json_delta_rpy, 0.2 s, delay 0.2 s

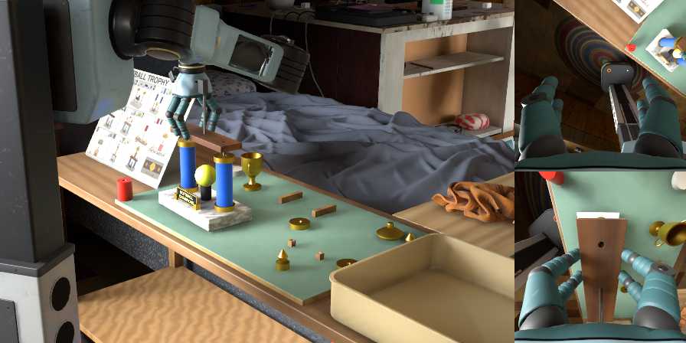R 454 -110 199, -1 -1 -100, 83 -56 0, 49, tips 19 -31 130, 19 34 131, -19 33 131, -19 -32 131. L 410 238 443, 0 0 -100, 0 -100 0, 112, tips 19 66 131, 19 -66 131, -19 -66 131, -19 66 131. Base. Camera -1089 -791 654, 90 31 -31, 32 -95 0

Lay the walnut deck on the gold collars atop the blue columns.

{"right": {"position": {"x": 0.0, "y": -0.2, "z": -4.8}, "grip": 0.30}}
